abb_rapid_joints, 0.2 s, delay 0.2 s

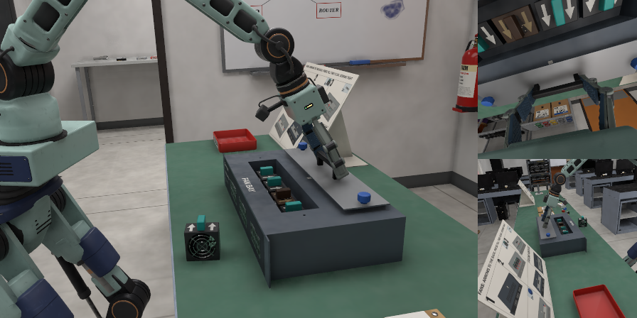R joints 20 46 30 88 -28 27 1, 701 40 31, 41 13 -90, -33 95 -1, 102. Torso joints 356. Camera 657 -832 332, -17 93 -32, 99 16 -4
MoveAbsJ [20.0,46.3,30.3,88.3,-28.4,27.3,1.0], vmax, fine, tool0;
g_MoveTo 102.4;
Set_torso [356.3];

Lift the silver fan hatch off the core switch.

MoveAbsJ [20.0,46.3,30.3,88.3,-28.3,27.3,1.0], vmax, fine, tool0;
g_MoveTo 125.6;
